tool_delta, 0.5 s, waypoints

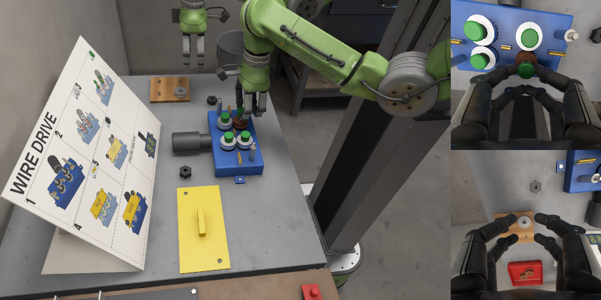R -59 496 792, 0 100 -1, 5 0 -100, 26, tips 18 -21 147, 18 21 147, -18 21 146, -18 -21 146. L 91 546 636, -1 100 0, -21 -1 98, 13, tips 19 15 145, 18 -15 145, -18 -5 142, -18 4 142. Base. Camera 635, 4 74 67, 100 -6 0

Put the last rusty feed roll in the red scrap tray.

R547563510500500500499t500500499i500500500m500500500r500500500 L542448460501499501487t500471483i500543471m500533476r500468476 B500500500
